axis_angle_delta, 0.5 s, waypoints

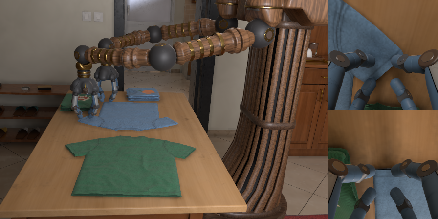R 748 -147 35, -1 0 -100, -66 75 1, 44, tips 0 -32 178, 32 0 179, 0 32 179, -32 0 179. L 838 99 31, 0 0 -100, 59 81 -1, 45, tips 0 32 179, 32 0 179, 0 -32 179, -32 0 179. Base. Camera 661 1616 584, -13 -94 -33, -99 11 5

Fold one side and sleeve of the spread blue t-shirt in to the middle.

right position: 0.0 0.0 -1.6; rotation: 0.09 -0.80 0.59 0.2; gripper: 4.4; thumb: 0.0 0.0 0.0; index: 0.0 0.0 0.0; middle: 0.0 0.0 0.0; ring: 0.0 0.0 0.0
left position: 0.0 -0.1 -0.9; rotation: -0.20 -0.98 -0.02 0.1; gripper: 4.5; thumb: 0.0 0.0 0.0; index: 0.0 0.0 0.0; middle: 0.0 0.0 0.0; ring: 0.0 0.0 0.0
base: 0.0 0.0 0.0
